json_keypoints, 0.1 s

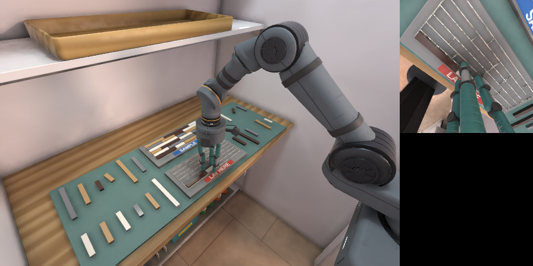R 588 48 44, -7 1 -100, 100 -3 -7, 35. Camera 256 472 612, 54 -58 -61, -71 -70 4
{"arm": {"points": [596.2, 46.7, 163.8, 560.4, 48.4, 46.0, 615.4, 46.7, 42.2]}}

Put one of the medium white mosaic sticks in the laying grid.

{"arm": {"points": [596.3, 46.3, 170.9, 560.5, 47.9, 53.1, 615.4, 46.2, 49.3]}}
